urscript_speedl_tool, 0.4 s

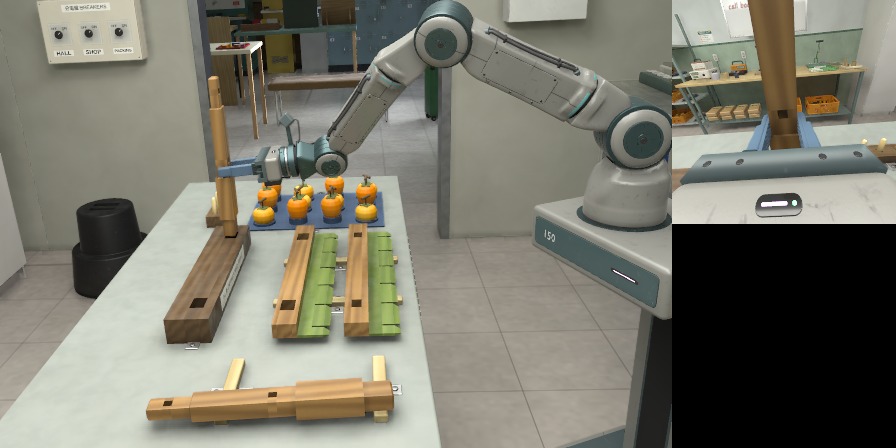R -252 388 1351, -100 9 3, 3 0 100, 35. Base. Camera 581, -2 36 93, 100 5 0

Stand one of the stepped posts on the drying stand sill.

speedl(in_tool([-0.042, 0.000, 0.003, 0.00, 0.00, 0.00]), a=5)
rq_move(198)
set_base([0.000, 0.000, 0.000])
